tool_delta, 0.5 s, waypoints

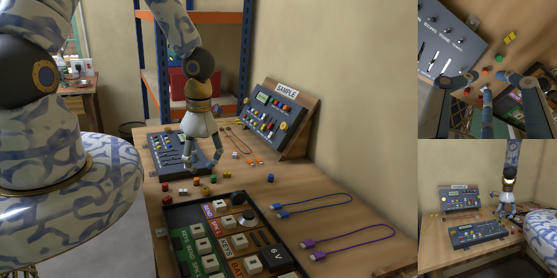R -20 359 602, 0 100 1, 46 1 -89, 36, tips 0 -26 147, 22 13 146, -22 13 147. Base. Camera 426, 1 43 90, 100 -1 0

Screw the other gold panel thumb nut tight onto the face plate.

R495547524499500540499t500500500i500500500m500500499 B500500500
